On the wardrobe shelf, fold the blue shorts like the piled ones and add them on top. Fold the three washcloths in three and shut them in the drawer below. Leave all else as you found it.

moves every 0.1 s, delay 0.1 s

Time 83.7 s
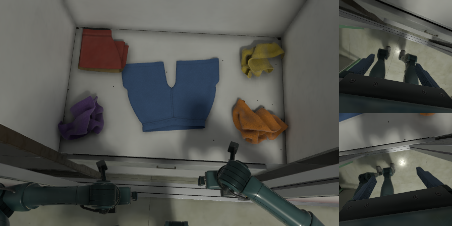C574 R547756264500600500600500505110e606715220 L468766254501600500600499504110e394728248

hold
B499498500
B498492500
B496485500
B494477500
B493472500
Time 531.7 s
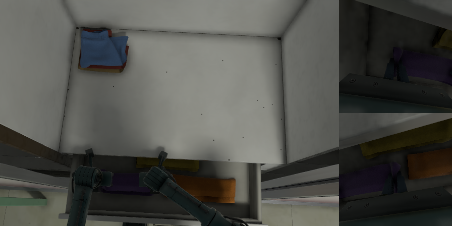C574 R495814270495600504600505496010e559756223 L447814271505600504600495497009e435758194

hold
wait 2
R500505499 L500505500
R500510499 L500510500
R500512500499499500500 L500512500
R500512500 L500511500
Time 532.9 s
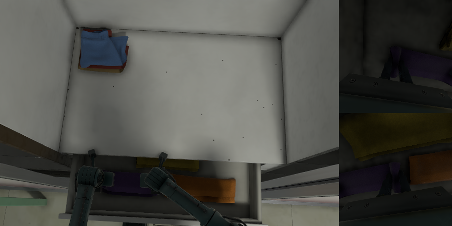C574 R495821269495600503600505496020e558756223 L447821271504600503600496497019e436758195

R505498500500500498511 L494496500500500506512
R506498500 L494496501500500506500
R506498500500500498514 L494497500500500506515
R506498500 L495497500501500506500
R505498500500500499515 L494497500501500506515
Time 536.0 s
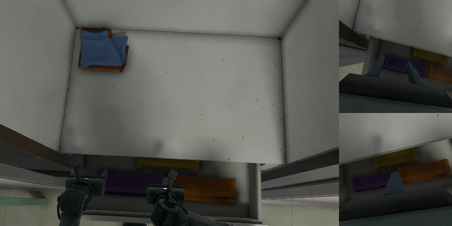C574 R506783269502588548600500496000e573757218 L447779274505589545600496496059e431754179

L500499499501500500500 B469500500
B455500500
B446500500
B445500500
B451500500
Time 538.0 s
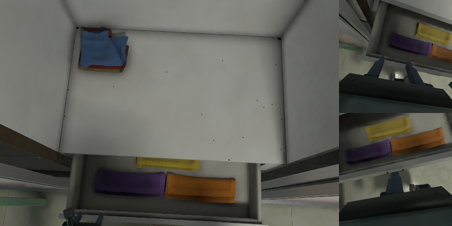C574 R504790227502588548600500496000e574758182 L446779240505589546600496496059e430754145

R500523499
R500517504500499500500
R501512507
R501506505500500500500
hold
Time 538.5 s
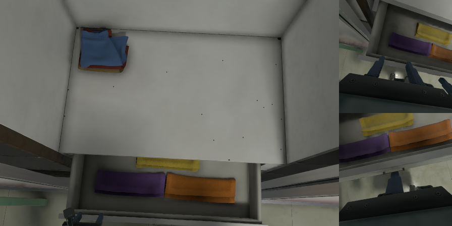C574 R504800228502588548600500497000e576758181 L446779240505589546600496496059e430754145

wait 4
R499500501
hold
hold
hold
R500500503
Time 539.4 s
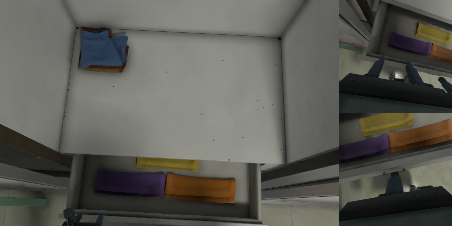C574 R504800229502588548600500496000e576758181 L446779240505589546600496496059e430754145

R500501506
R501501508
R501501508
R501500509
R501501513
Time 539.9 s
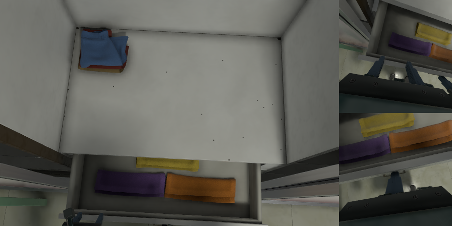C574 R504801230502588548600500497000e575757182 L446779240505589546600496496059e430754145

R501501519
R501501524
R501501527
R502501528e498495516
R502501527
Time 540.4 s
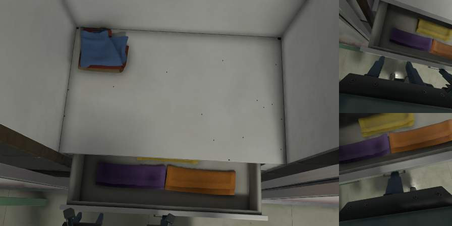C574 R504801239502588547600500496000e574757186 L446779240505589546600496496059e430754145

R502501527
R502500527
R502500527
R502500527
R502500527
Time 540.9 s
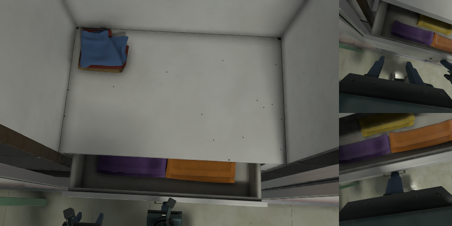C574 R505801250502588547600500497000e573755192 L446779240505589546600496496059e430753145

R502501527
R502501526
R502500526
R502500527
R502500527e496493516
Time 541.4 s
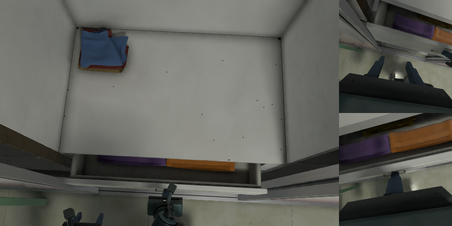C574 R505801261502588547600500497000e570753197 L446779240505589546600496496059e430753145

R502500527
R502500526
R502500525
R501500518
R501500510
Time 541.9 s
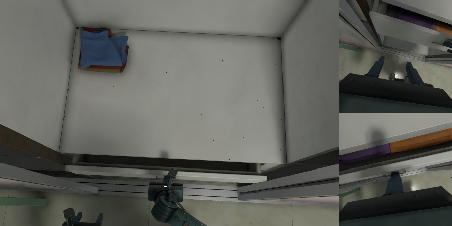C574 R506801272502588548600500497000e568750204 L446779240505589546600496496059e430753145

hold
hold
R501500508
R501500512
R501500516
R501500516
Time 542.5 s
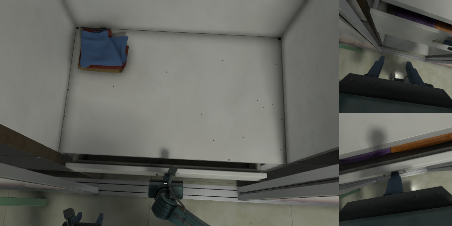C574 R506801274502588548600500497000e567749205 L446779240505589546600496496059e430753145

R501500516
R501500515
R501501513
R501501510
R501500509
